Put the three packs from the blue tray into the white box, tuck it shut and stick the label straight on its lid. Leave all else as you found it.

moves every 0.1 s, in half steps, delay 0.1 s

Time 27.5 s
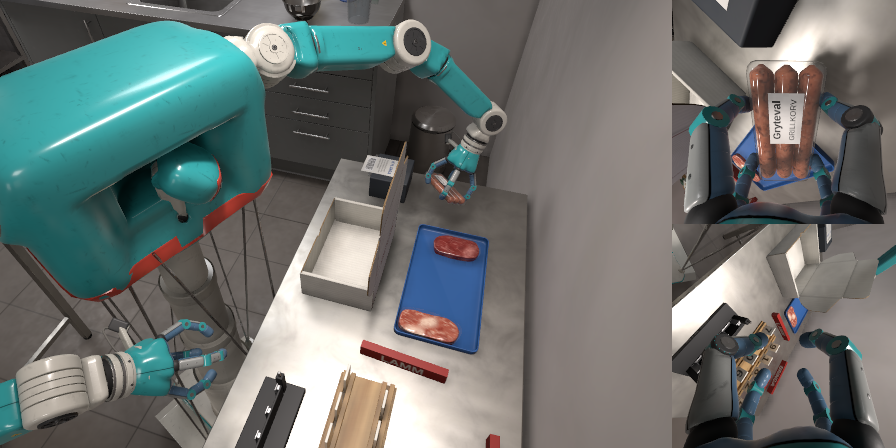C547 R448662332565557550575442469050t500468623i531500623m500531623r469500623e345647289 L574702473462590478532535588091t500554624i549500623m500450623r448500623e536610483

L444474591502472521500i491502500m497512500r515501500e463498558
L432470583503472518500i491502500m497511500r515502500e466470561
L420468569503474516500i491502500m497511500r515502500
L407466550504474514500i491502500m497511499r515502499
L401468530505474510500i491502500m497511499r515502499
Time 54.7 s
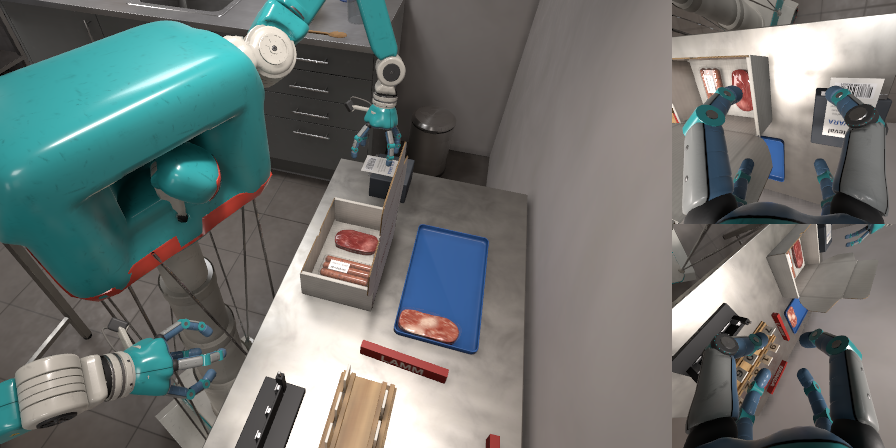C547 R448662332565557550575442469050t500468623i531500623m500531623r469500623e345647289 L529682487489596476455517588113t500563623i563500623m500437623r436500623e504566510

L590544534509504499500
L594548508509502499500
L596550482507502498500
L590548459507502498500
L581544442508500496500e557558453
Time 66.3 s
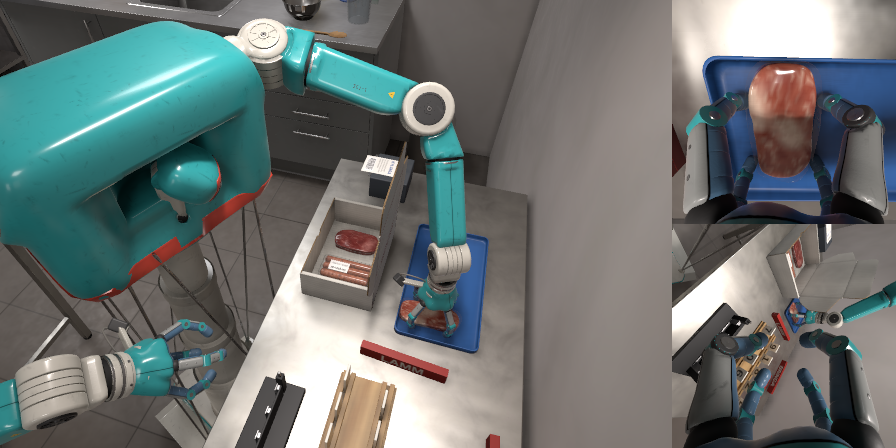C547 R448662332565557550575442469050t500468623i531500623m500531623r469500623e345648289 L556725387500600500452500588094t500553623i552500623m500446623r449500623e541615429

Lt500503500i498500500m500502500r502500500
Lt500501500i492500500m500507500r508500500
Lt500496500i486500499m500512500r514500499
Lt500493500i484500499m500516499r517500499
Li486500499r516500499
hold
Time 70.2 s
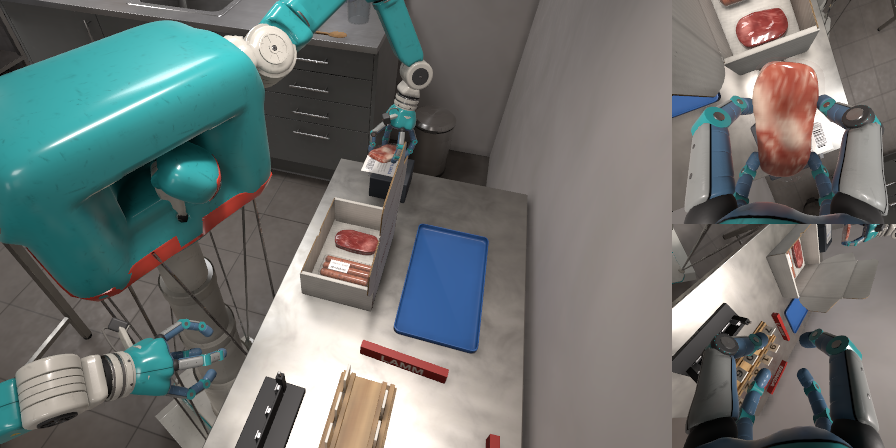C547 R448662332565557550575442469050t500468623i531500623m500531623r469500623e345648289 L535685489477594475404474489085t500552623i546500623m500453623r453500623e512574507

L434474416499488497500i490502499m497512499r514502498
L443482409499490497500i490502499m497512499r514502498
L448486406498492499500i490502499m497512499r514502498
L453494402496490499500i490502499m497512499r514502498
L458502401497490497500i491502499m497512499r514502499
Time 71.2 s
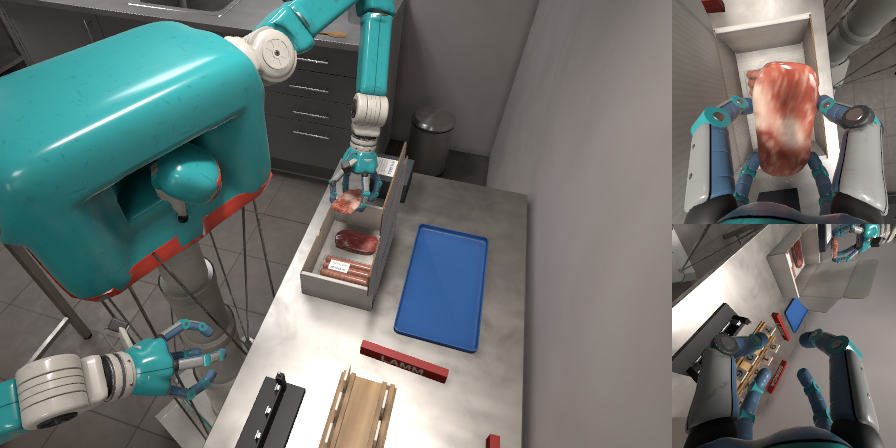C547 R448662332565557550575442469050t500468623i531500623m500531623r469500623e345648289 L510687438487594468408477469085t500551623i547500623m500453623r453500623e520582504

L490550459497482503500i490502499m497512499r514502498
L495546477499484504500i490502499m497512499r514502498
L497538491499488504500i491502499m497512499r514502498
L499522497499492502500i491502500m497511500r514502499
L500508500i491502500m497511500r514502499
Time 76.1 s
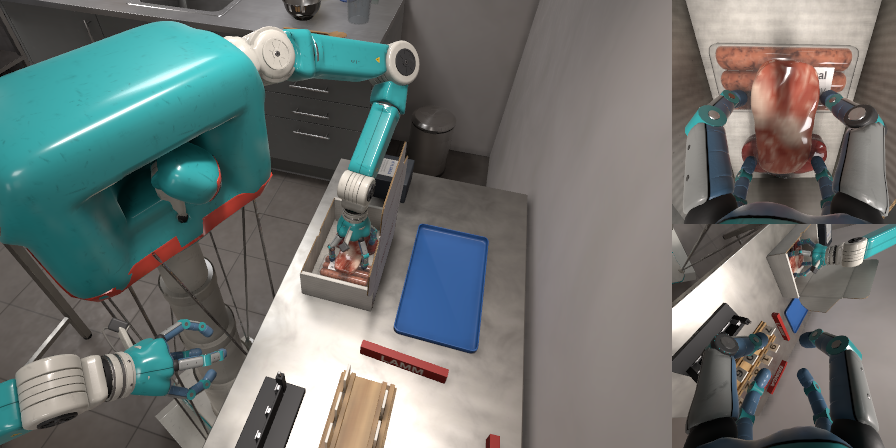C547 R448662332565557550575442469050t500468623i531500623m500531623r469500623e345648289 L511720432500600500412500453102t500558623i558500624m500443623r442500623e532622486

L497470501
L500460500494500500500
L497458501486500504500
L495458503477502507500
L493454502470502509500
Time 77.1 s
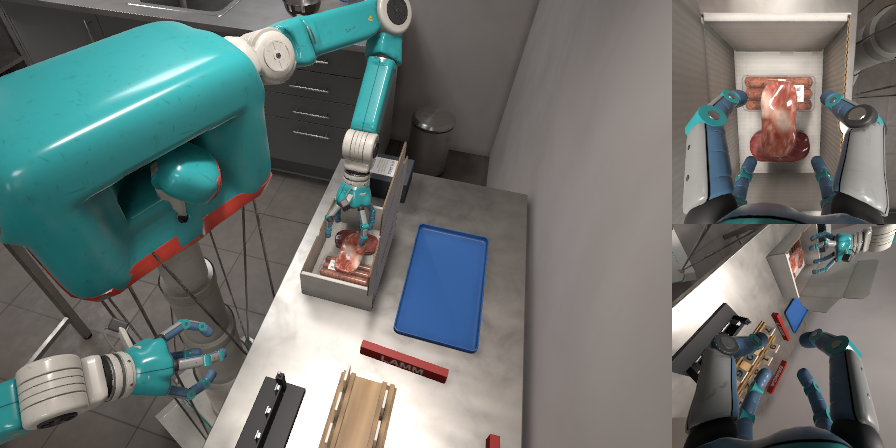C547 R448662332565557550575442469050t500468623i531500623m500531623r469500623e345648289 L508699432490594466412475458102t500558623i558500624m500443623r442500623e526599500

L484464503470500509500
L484470503474500509500
L487474502479500508500
L489480501484500505500
L492486500488500505500
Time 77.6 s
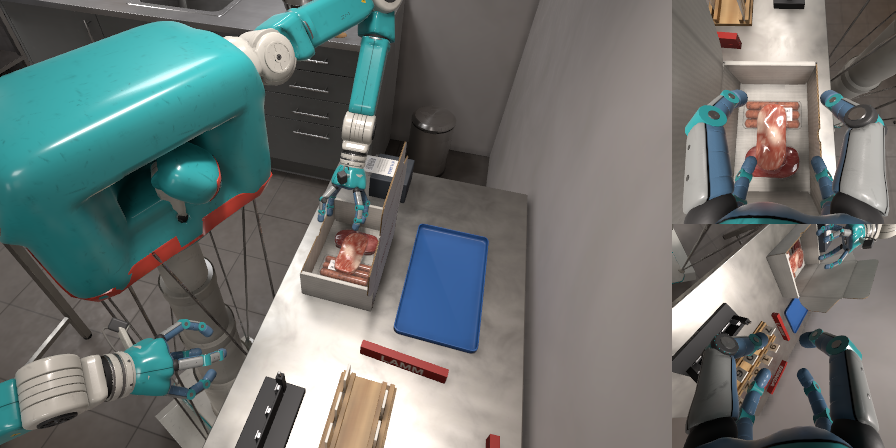C547 R448662332565557550575442469050t500468623i531500623m500531623r469500623e345648289 L504690432482581444415458467102t500558623i558500624m500443623r442500623e521589504

L493490502492500504500
L497494501
hold
hold
hold
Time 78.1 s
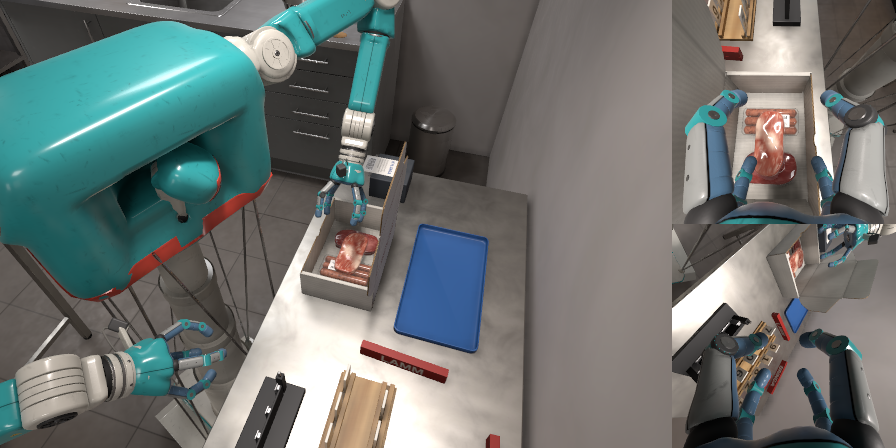C547 R448662332565557550575442469050t500468623i531500623m500531623r469500623e345648289 L503688432481577439416455469102t500558623i558500624m500443623r442500623e521587504

B498500496
B493500486
B488500472
L497496503 B482500459
L498498501 B477499448
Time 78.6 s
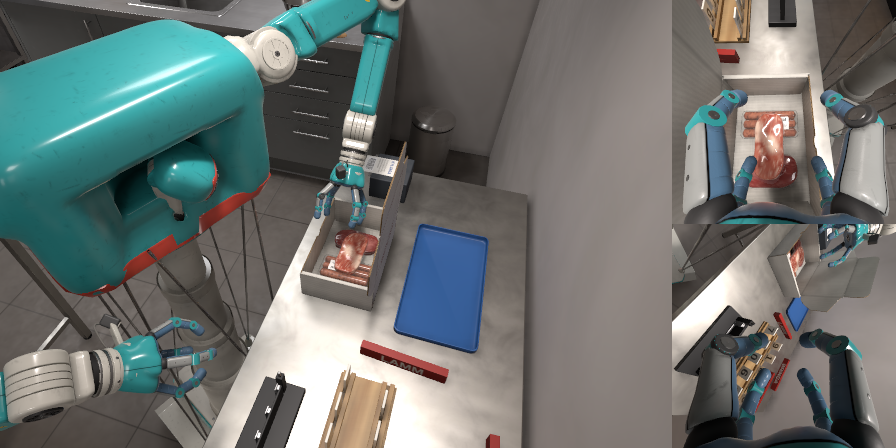C547 R443662333567557547574442465050t500468623i531500623m500531623r469500623e339648293 L502688431478577440415455473102t500558623i558500624m500443623r442500623e523587502

R498498501 B472499437
R498498498 L500498498 B469499425
B466499415
B464498408
L500498500 B464498401
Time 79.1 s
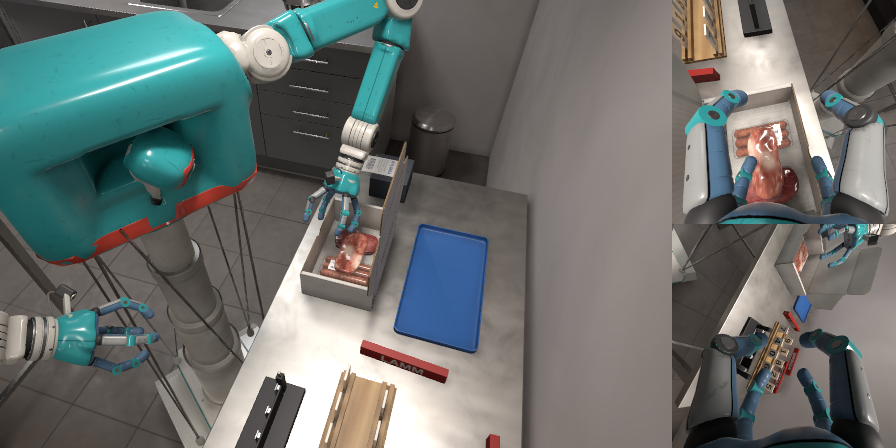C547 R418662341575557533565442451050t500468623i531500623m500531623r469500623e311647321 L496688426467577446411455490102t500558623i558500624m500443623r442500623e530587492

R498498500 B465498397
L500498498500502500500 B466498396
B468497400
B472497409
R502498500 L502498500500500500500 B477496419
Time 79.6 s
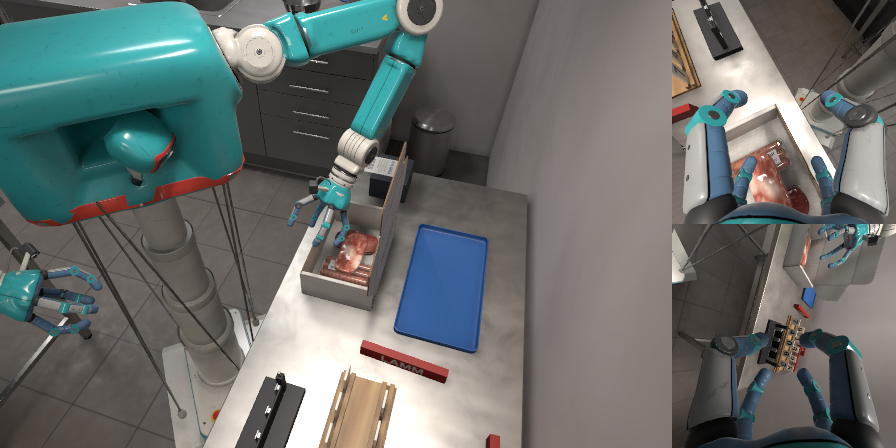C547 R391662356581557514551442437050t500468623i531500623m500531623r469500623e282647363 L487688418454577456412455513102t500558623i558500624m500443623r442500623e538587474

L502498498 B481496431
B486496448
R504498499 B492495466
L503498501 B492495488
R502500495 L502498499500498500500 B483495513
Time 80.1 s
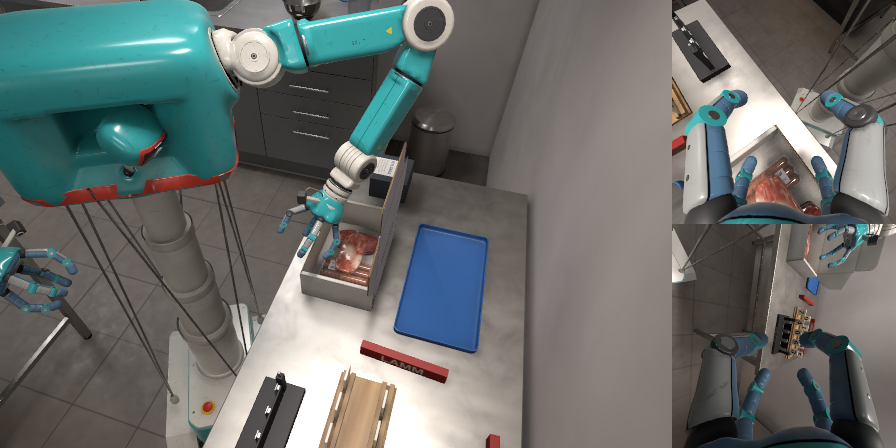C547 R378662364582557501541442430050t500468623i531500623m500531623r469500623e270647391 L482688411448577463415455526102t500558623i558500624m500443623r442500623e540587457

B471494532
L497496518 B460497536
B453499540
R499498502 B451500553
R504498497 L504498497 B453500560
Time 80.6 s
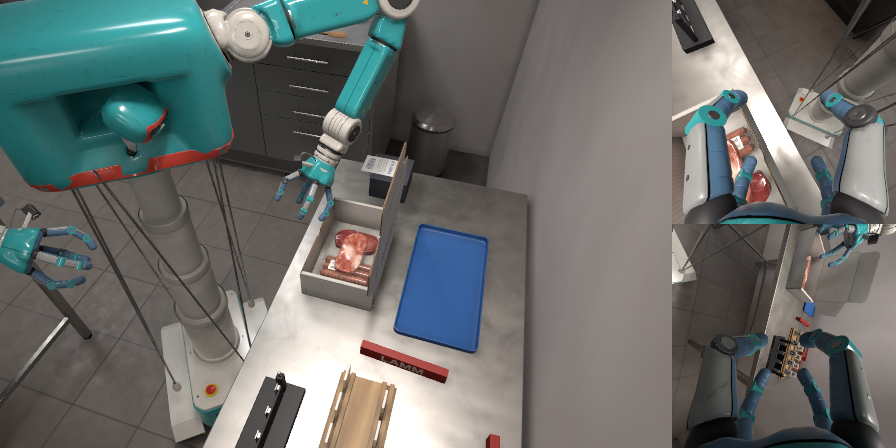C547 R384662380581557514552442437050t500468623i531500623m500531623r469500623e272648389 L479688443455577455412455512102t500558623i558500624m500443623r442500623e530587493

B459500556
B468502545
B480502531
B492502516
B500501512
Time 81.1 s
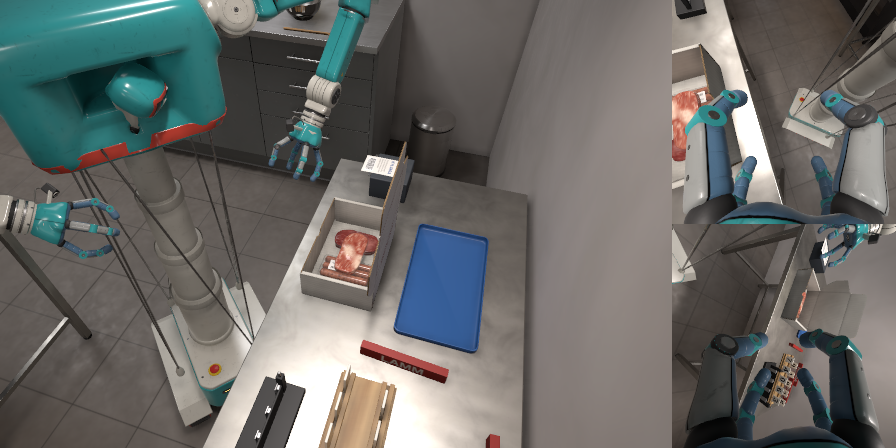C547 R389662397578557526561442446050t500468623i531500623m500531623r469500623e277648389 L473688474462577448411455498102t500558623i558500624m500443623r442500623e514587534

R500500492 L502498492 B504501520
B505501532
L498498504 B507501542
B509503550
R504498498 B510503559
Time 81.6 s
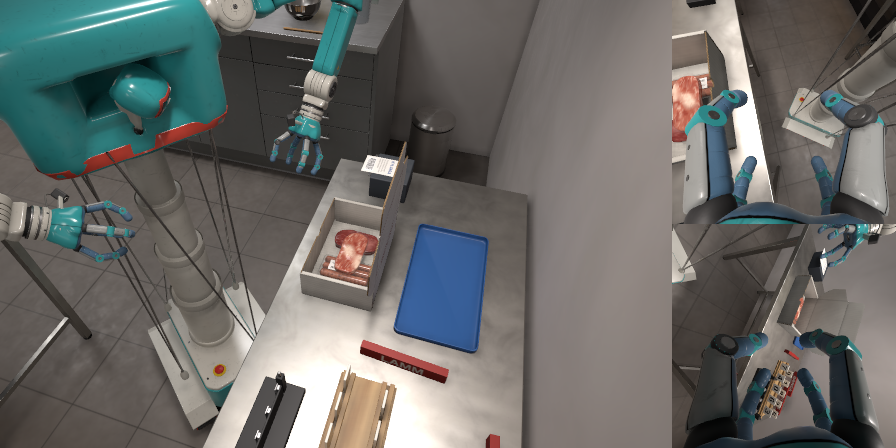C547 R399662395574557536567442454050t500468623i531500623m500531623r469500623e289648374 L473688482469577444412455488102t500558623i558500624m500443623r442500623e506587548

B511503567
B512504572
L500498502 B513506573
B513508573
R504498501 B513508571
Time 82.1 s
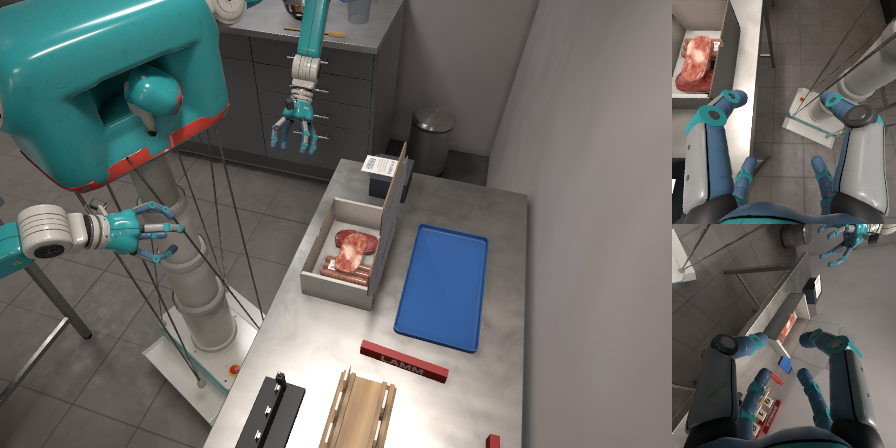C547 R421662397563557553576442472050t500468623i531500623m500531623r469500623e315648352 L471688499484577438418455466102t500558623i558500624m500443623r442500623e489587569

B512509566
B511511559
B509513555
B508514550
B506515542
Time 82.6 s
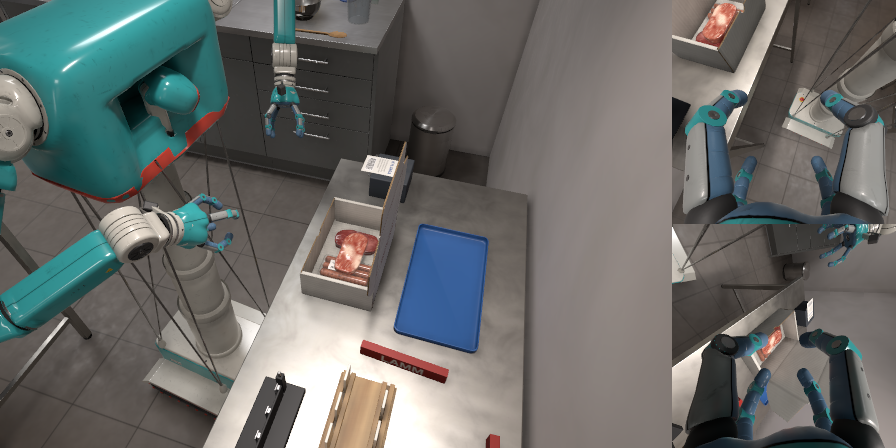C547 R446662405544557569581442496050t500468623i531500623m500531623r469500623e363648329 L463688518503577436432455443102t500558623i558500624m500443623r442500623e456587591

B504517531
B503518524
R497498500 L500498500 B501519518
B500520508
hold
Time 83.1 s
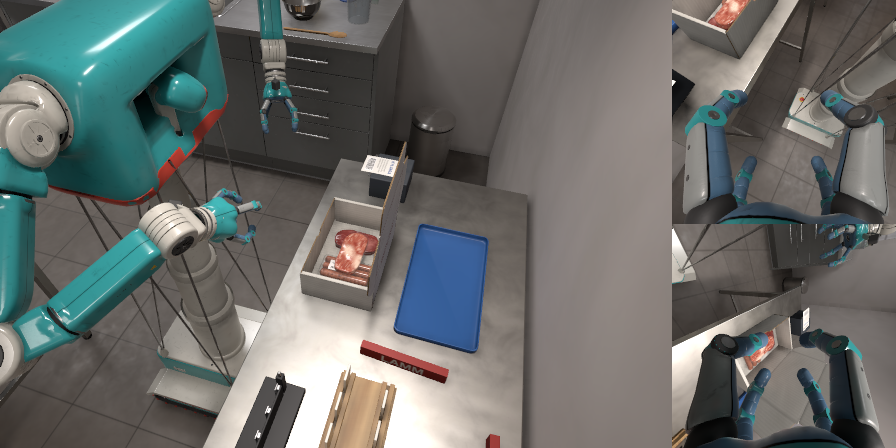C547 R453662408538557573582442503050t500468623i531500623m500531623r469500623e376648326 L461688522508577437437455437102t500558623i558500624m500443623r442500623e447587595

hold
hold
R500498500
hold
hold
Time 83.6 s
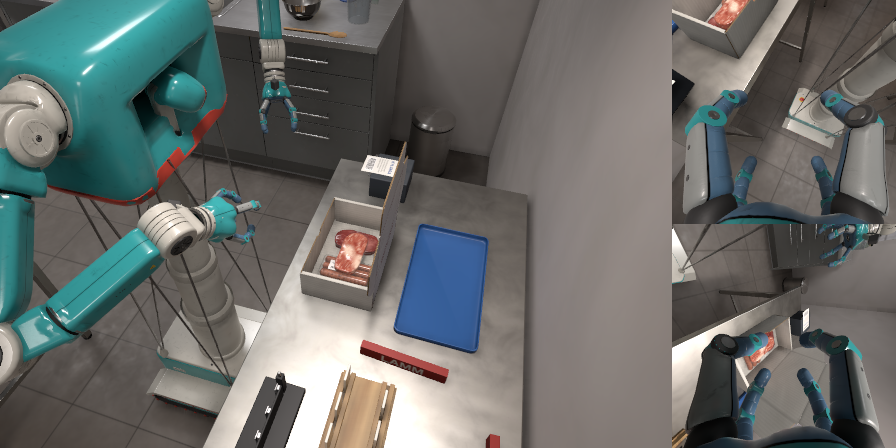C547 R452662408538557573581442503050t500468623i531500623m500531623r469500623e376648326 L460688522508577437437455437102t500558623i558500624m500443623r442500623e446587595

hold
hold
hold
B500500500
E490500
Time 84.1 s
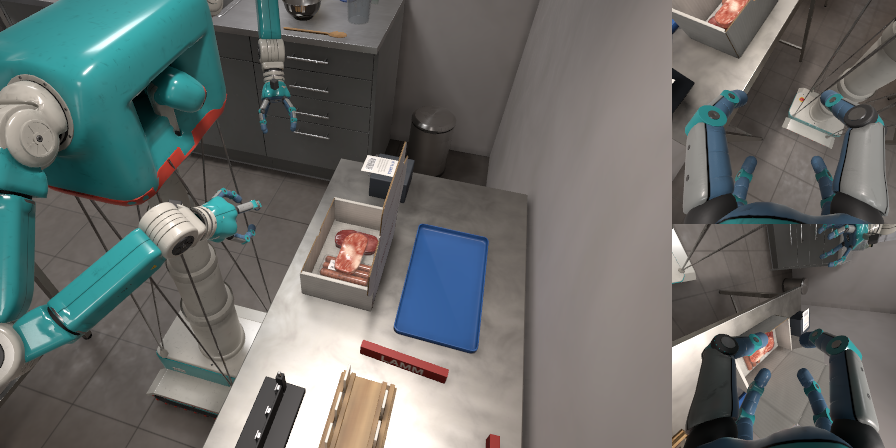C547 R452662408538557573581442503050t500468623i531500623m500531623r469500623e377648326 L460688522509577437437455437102t500558623i558500624m500443623r442500623e446587595

E467500
E434501
E401501
E376502
E363502
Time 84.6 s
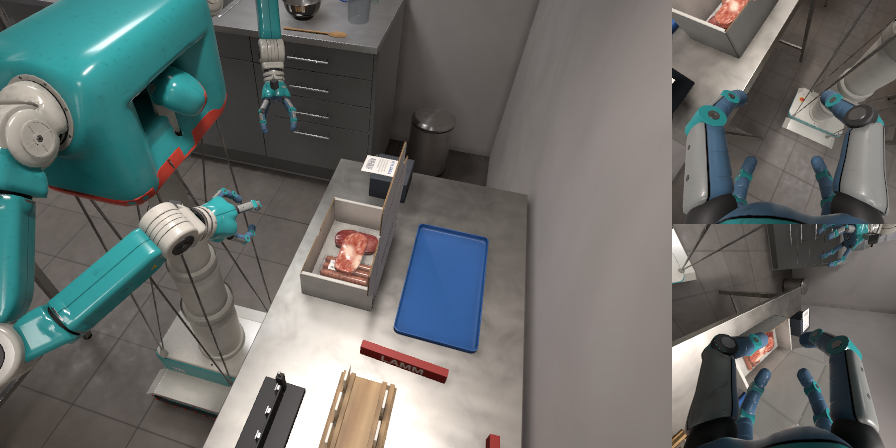C547 R452662408538557573581442503050t500468623i531500623m500531623r469500623e377648326 L460688522509577437437455437102t500558623i558500624m500443623r442500623e445587595

E365502
E382501
E411501
E447500
hold
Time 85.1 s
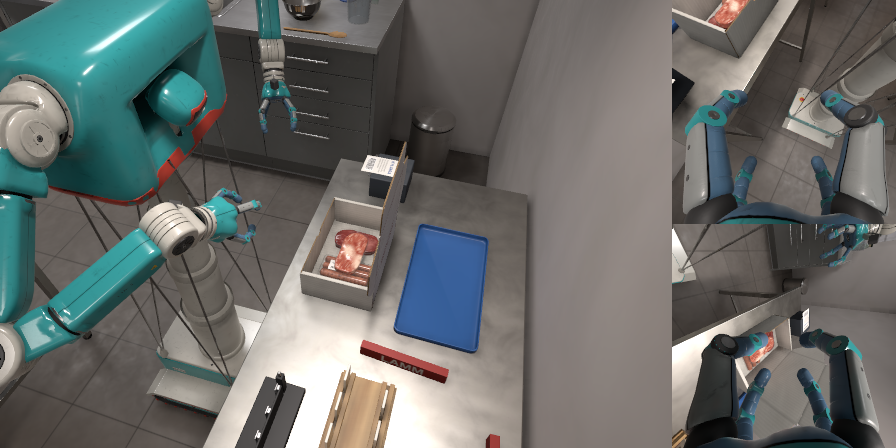C547 R453662408538557573581442503050t500468623i531500623m500531623r469500623e377648326 L460688522509577437437455437102t500558623i558500624m500443623r442500623e445587595

hold
hold
hold
hold
hold
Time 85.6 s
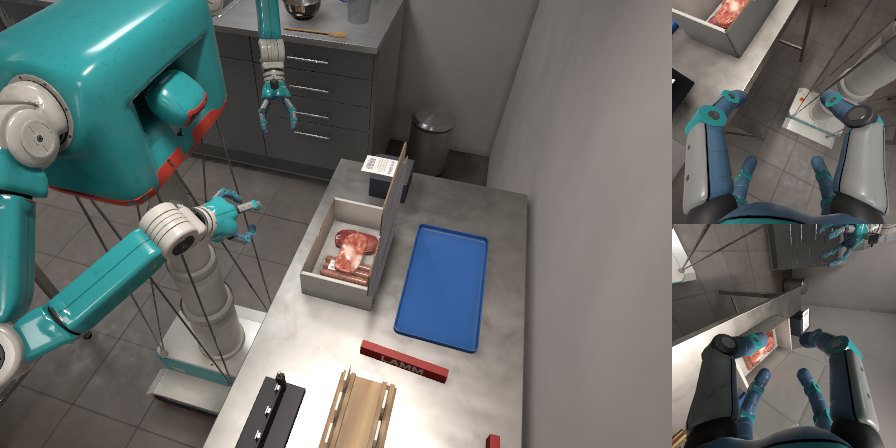C547 R453662408538557573581442503050t500468623i531500623m500531623r469500623e377648326 L460688522509577437437455437102t500558623i558500624m500443623r442500623e445587595

R509500494500500498500i499500500m500499500r501500500 L509496487502498500500t500494500i496500500m500505500r505500500
R515504486498500499500t500504499i493500498m500493498r507500498 L516494473504498501500t500487500i489500500m500512500r512500500
R518506483498502499500t500502500i499500500m500499500r501500500 L519494468506496500500m500512500
R526508479497502497500t500504499i494500498m500494498r506500498 L532490457508496498500i489500500m500512500r512500500
R536510472495502495500t500500501i502500501m500502501r498500501 L547486439512494499500t500497500i489500500m500512500r512500500e521558495
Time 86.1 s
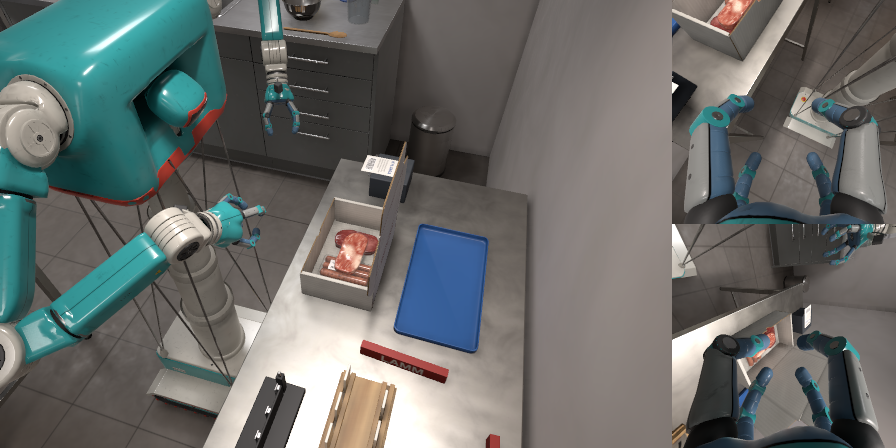C547 R456663405539558572581441504044t500471622i528500623m500528623r472500623e378647325 L463688517510579440439457434080t500546623i549500624m500453623r453500623e446590596

R545514464493502496500 L560478425514494499500t500497500i489500500m500512500r512500500e540564486
R549516459493502496500 L563472422514498497500t500495500i488500500m500510500r511500500e553564474
R553518456493502496500 L566464428511502495500t500489500i494500500m500505500r505500500e562548466
R553518456493502496500 L566458434509502496500t500489500i494500500m500504500r504500500
R551518456492502494500 L568450442507504496500t500497500i494500499m500506499r506500499
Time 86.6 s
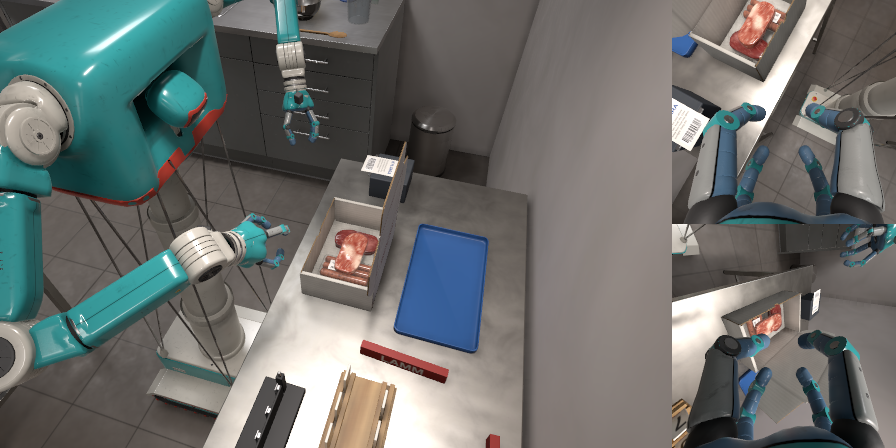C547 R469668395542560568578438506045t500470623i529500623m500529623r471500623e383646324 L480681498513585449439466428057t500537623i535500624m500466623r466500623e457605591

R551518456492502494500 L570444450503508497500t500495498i487500497m500512497r512500497
R550518454492502494500 L569438456497510497500t500498500i499500500m500501500r501500500
R550516452495502495500 L568436460493514496500m500497501r497500501
R548516453497502495500 L571436464488516495500i505500501
R550516452501502496500 L571436464484518496500
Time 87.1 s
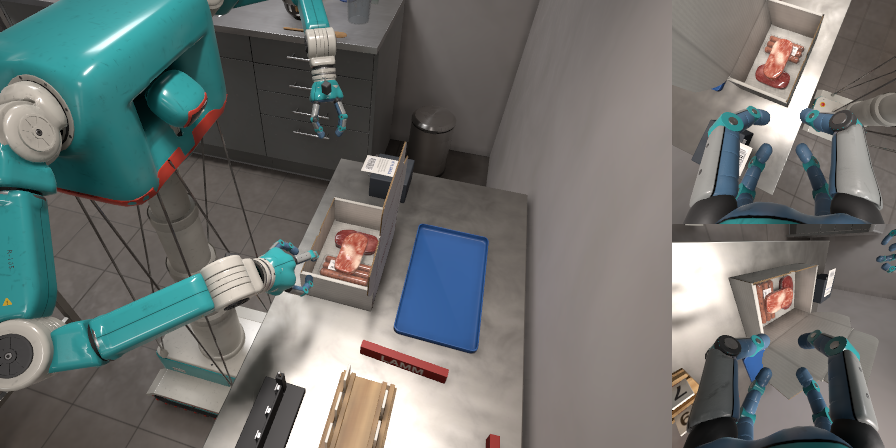C547 R484673382547562563575435509046t500470623i529500623m500529623r471500623e389645325 L499665485511584447432468435048t500532623i530500623m500470623r470500623e471605581

R550516454503500497500 L575440461481520497500
R551514456506498499500 L576444458478522495500
R551514458506498499500 L577450454476524494500
R550512463506500499500 L577456452476524494500
R548510469504500499500 L570462451476524494500
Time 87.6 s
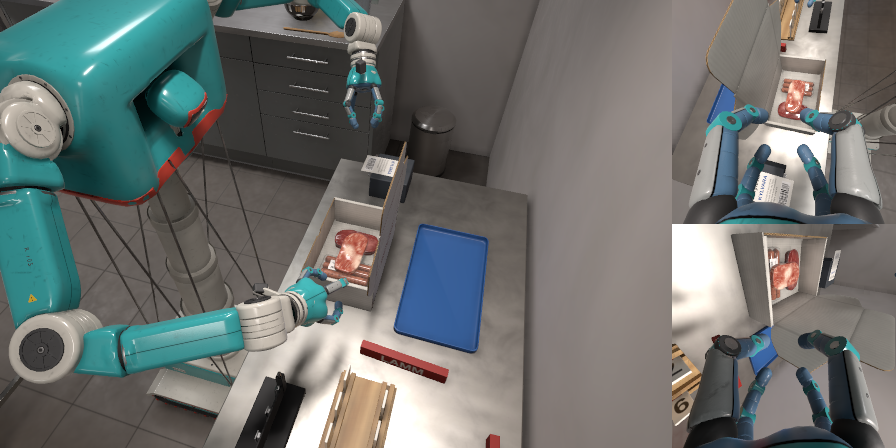C547 R498678370547558566574433507046t500470623i529500623m500529623r471500623e399647328 L520650473502572431419460457049t500532623i531500623m500469623r469500623e479607573

R544508477504500499500 L565468453476522494500
R537508484 L557478455480520495500
R532506490501500498500 L548486459484516494500
R529504493 L536492464488512495500
R526502496 L525500469493510496500
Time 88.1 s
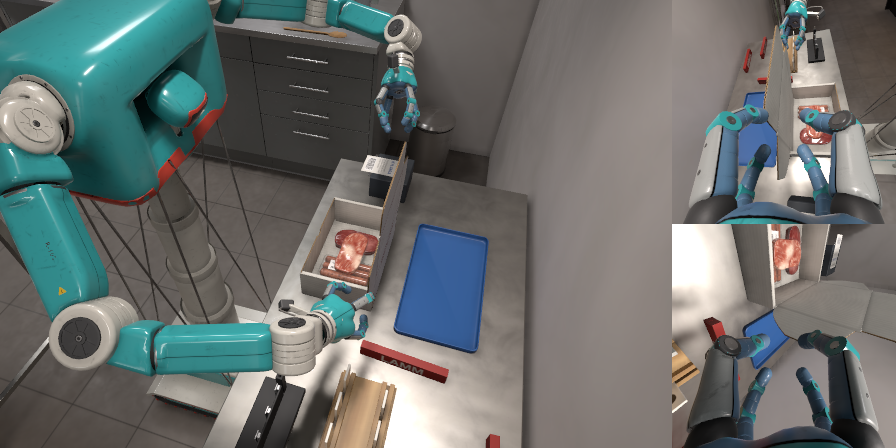C547 R509681365547556568573432505046t500470623i529500623m500529623r471500623e410647333 L536644461491558419411458480049t500532623i531500623m500469623r469500623e488616556

R518500500 L516500480495506495500
R506498500 L506500492
L498498500500500500500
hold
hold
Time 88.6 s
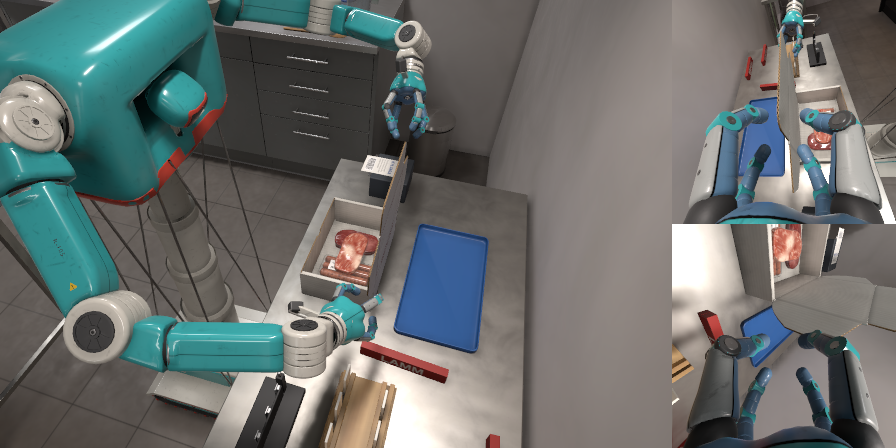C547 R512681365548556568573432505046t500470623i529500623m500529623r471500623e415646335 L539645457488556418410459485049t500532623i531500623m500469623r469500623e491619549

hold
L500504492t500494500i495500500m500505500r506500500
L501512479
L497520464t500494500i495500500m500505500r506500500e508506473
L493528454t500494500i495500500m500505500r506500500
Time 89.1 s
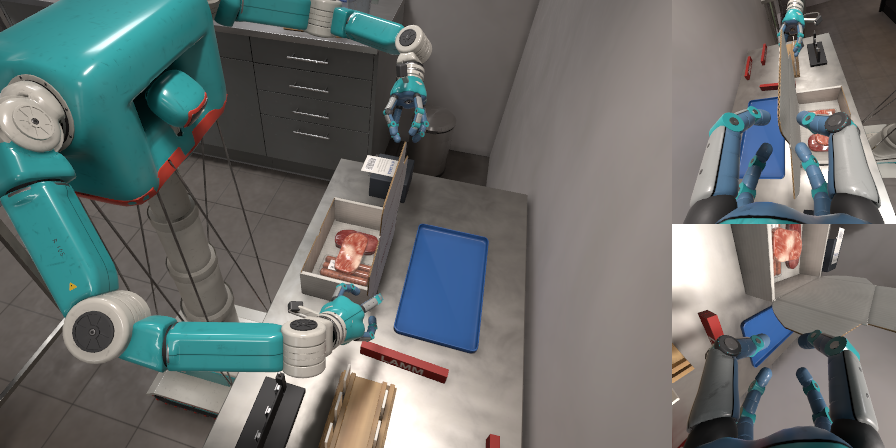C547 R512681365548556568573432505046t500470623i529500623m500529623r471500623e415646335 L539647454488556418410459485041t500527623i528500623m500472623r473500623e491619547

L492526459t500494500i495500500m500505500r506500500
L492520469t500494500i495500500m500505500r506500500
L493510481t500494500i495500500m500505500r506500500
L495504489t500494500i495500500m500505500r506500500
Lt500494500i494500500m500505500r506500500
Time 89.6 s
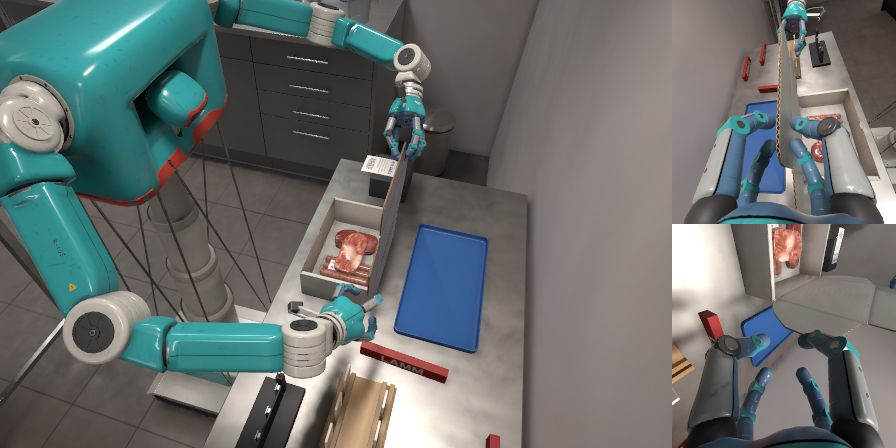C547 R512681365548556568573432505046t500470623i529500623m500529623r471500623e415646335 L538653445488556418410459485025t500518623i521500623m500479623r481500624e492622540

Lt500494500i494500500m500505500r506500500
Lt500494500i494500500m500506500r506500500
Lt500494500i494500500m500506500r507500500
Lt500494500i494500500m500506500r507500499
L498498500t500494500i498500500m500506500r502500499
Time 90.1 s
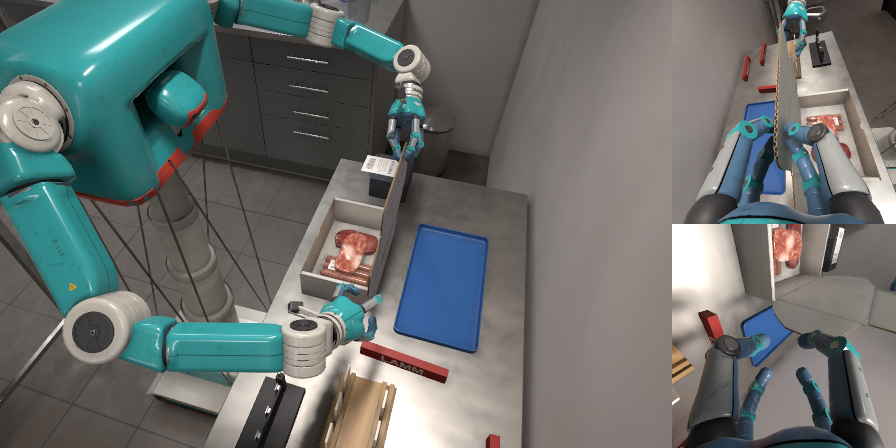C547 R512681365548556568573432505046t500470623i529500623m500529623r471500623e415646335 L538653445488556418410459485009t500509624i514500624m500487624r488500625e493622540

Lt500499499m500506499
Lm500506500
Lt500495497i492500496m500504497r507500497
Lt500490496i488500494m500508495r512500494
L496498501499500496500t500487494i484500491m500512491r516500491
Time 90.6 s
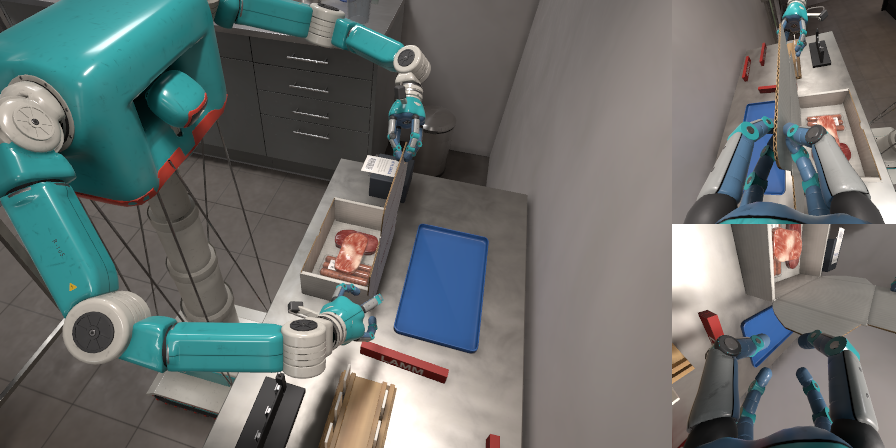C547 R512681365548556568573432505046t500470623i529500623m500529623r471500623e415646335 L538653445488556418410459485002t500506624i512500624m500491623r490500624e493622540

L489498505496500484500i484500492m500513492r516500492
L479498507491500473500
L472500511490500468500
L471502509489500466500
L473504509487500464500
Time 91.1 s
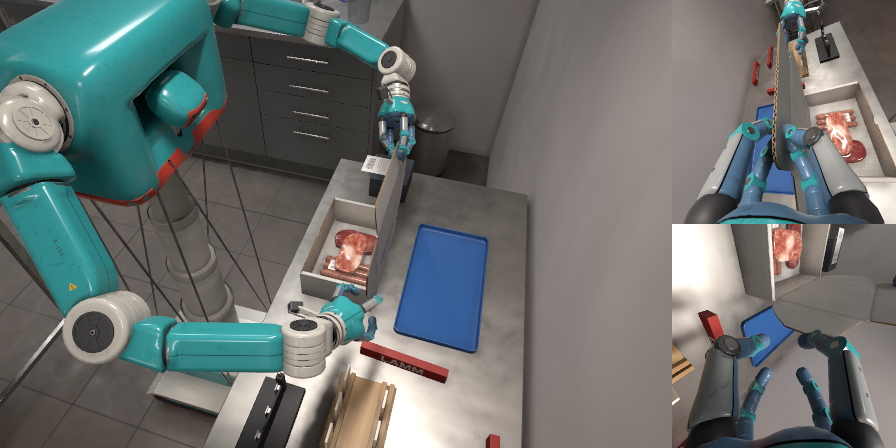C547 R512681365548556568573432505046t500470623i529500623m500529623r471500623e415646335 L534653446499553415404477487001t500505624i512500624m500491623r491500624e489625547

L475506508487500464500
L475508508489500464500e476516535
L473510509489500466500
L473514507489500466500
L475516506489500464500
